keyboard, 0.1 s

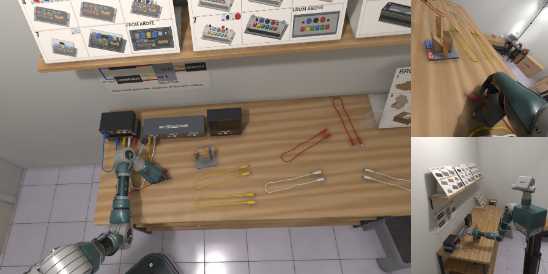R -329 1262 398, 16 97 18, 77 -1 -64, 11, tips 17 29 106, 17 66 108, 6 44 74, -10 40 66, -21 39 59. Base. Camera 1276, -9 91 42, 100 10 0

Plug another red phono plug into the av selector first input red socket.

> d1 f3 w1
